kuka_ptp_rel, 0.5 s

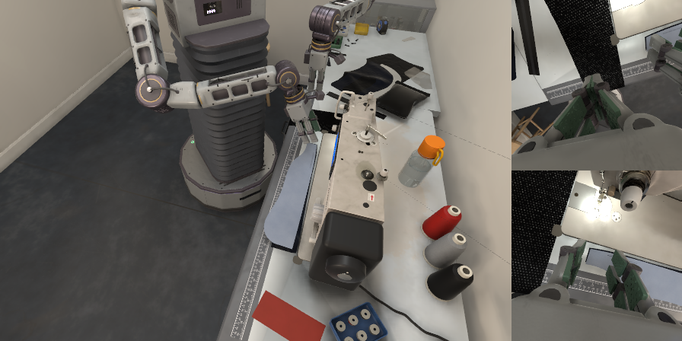R joints 48 16 -67 97 40 -76 23, 557 107 822, 33 32 -89, 71 -71 0, 47. L joints 59 60 -67 129 73 -96 110, 425 206 898, 3 3 -100, 70 -71 0, 0. Torso joints 319. Camera 1103 -406 1490, -56 30 -77, 47 88 0

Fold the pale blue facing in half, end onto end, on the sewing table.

R: PTP_REL {A1 0.28, A2 -2.75, A3 -0.59, A4 -5.03, A5 -0.53, A6 2.08, A7 -1.21}
R: GRIP(18.4)
L: GRIP(0.3)
